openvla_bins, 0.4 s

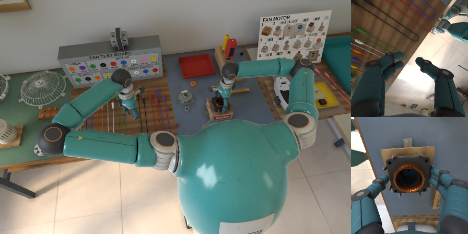R 237 -77 1193, 0 52 85, -16 -84 52, 88, tips 0 -53 145, 12 52 147, -12 52 147. L -191 -12 1024, 1 54 84, 62 65 -43, 25, tips 0 22 146, 12 -21 147, -12 -20 147. Base. Camera 1068, -1 -52 -85

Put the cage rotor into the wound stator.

143 82 100 128 133 134 160 128 133 128 128 125 128 128 125 128 128 128 128 128 128 128 50 128 128 128 128 128 128 128 128 128 128 128 128
